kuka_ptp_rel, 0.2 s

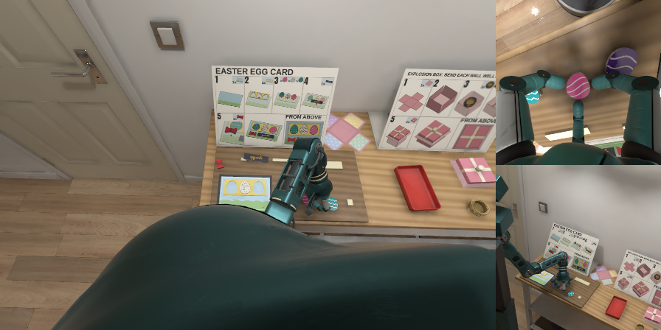R joints 45 18 78 -39 -111 -75, 296 -313 21, 0 0 -100, 94 33 0, 46, tips 0 -31 137, 27 16 137, -27 15 137. Torso joints 735. Base. Camera 91 -21 811, 44 -15 -88, -32 -95 0

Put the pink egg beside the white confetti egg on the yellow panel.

PTP_REL {A1 0.01, A2 0.03, A3 -0.16, A4 0.02, A5 0.09, A6 0.06}
GRIP(39.6)
SET_thumb({thumb_x 0.0, thumb_y 3.7, thumb_z -0.2})
SET_index({index_x -5.1, index_y -3.0, index_z 0.1})
SET_middle({middle_x 5.1, middle_y -3.0, middle_z 0.1})
